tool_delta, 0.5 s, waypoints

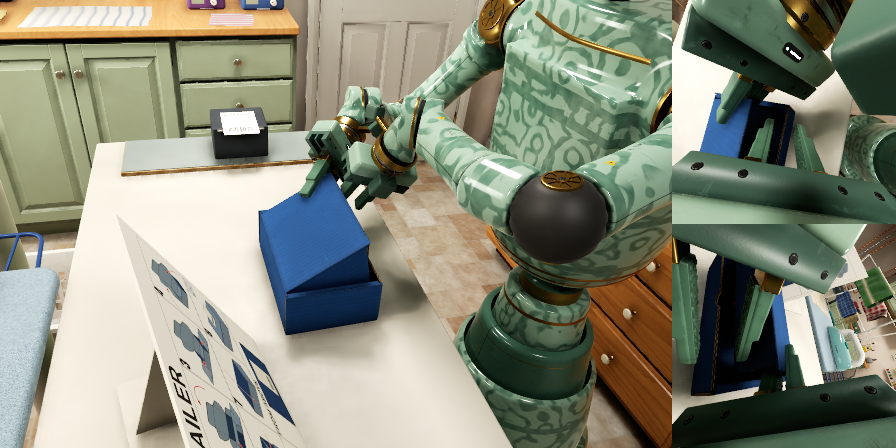R -17 487 790, -42 42 -80, -49 -85 -19, 6. L 54 502 801, -42 85 33, 90 34 27, 29. Base. Camera 606, 3 57 82, 100 -6 0

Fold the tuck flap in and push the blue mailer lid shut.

R501488499490500492494 L492508512500499500501 B500500500
